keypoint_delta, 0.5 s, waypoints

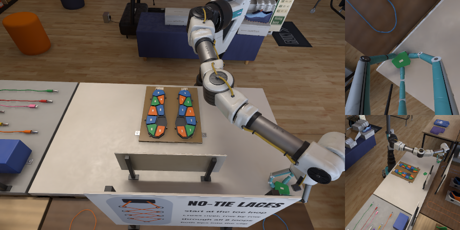R 431 720 241, 0 100 0, -24 0 97, 43, tips 0 -29 199, 23 14 199, -25 14 200. Base. Camera 733, 2 78 63, 100 -3 0

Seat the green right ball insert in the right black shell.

R500490501495500514505500482t500504499i495497498m506497498 B500500500
